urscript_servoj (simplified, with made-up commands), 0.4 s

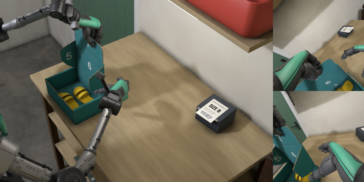R joints 43 30 -53 90 66 -32 47, 543 50 965, -10 83 -56, 99 12 1, 92, tips 15 -7 125, 21 100 125, 4 100 125, -12 101 122, -28 100 105. L joints 57 39 -40 109 39 -91 41, 550 163 1096, 8 0 -100, -100 4 -8, 0, tips 15 -39 124, 21 -52 125, 4 -50 125, -13 -48 122, -27 -49 109. Torso joints 325. Base. Camera 70 -960 1978, 37 63 -68, 86 -51 0
right: servoj([0.7470, 0.5175, -0.9305, 1.5638, 1.1588, -0.5543, 0.8197])
right: rq_move(10)
right: set_thumb([0.015, -0.007, 0.125])
right: set_index([0.021, 0.100, 0.125])
right: set_middle([0.004, 0.100, 0.125])
right: set_ring([-0.012, 0.101, 0.122])
right: set_little([-0.028, 0.100, 0.105])
left: servoj([0.9947, 0.6823, -0.7017, 1.8974, 0.6752, -1.5829, 0.7153])
left: rq_move(255)
left: set_thumb([0.015, -0.039, 0.124])
left: set_index([0.021, -0.052, 0.125])
left: set_middle([0.004, -0.050, 0.125])
left: set_ring([-0.013, -0.048, 0.122])
left: set_little([-0.027, -0.049, 0.109])
set_torso([0.325])
set_base([0.000, 0.000, 0.0000])

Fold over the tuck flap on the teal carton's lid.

right: servoj([0.8909, 0.5254, -0.9573, 1.5105, 1.4098, -0.7694, 0.4962])
right: set_thumb([0.015, -0.006, 0.125])
right: set_index([0.021, 0.101, 0.125])
left: servoj([0.8175, 0.7921, -0.7213, 2.1414, 0.3604, -1.4245, 0.9250])
left: set_thumb([0.015, -0.058, 0.116])
left: set_index([0.020, -0.044, 0.121])
left: set_middle([0.005, -0.044, 0.122])
left: set_ring([-0.012, -0.045, 0.120])
left: set_little([-0.027, -0.050, 0.109])
set_base([0.000, 0.000, -0.0001])
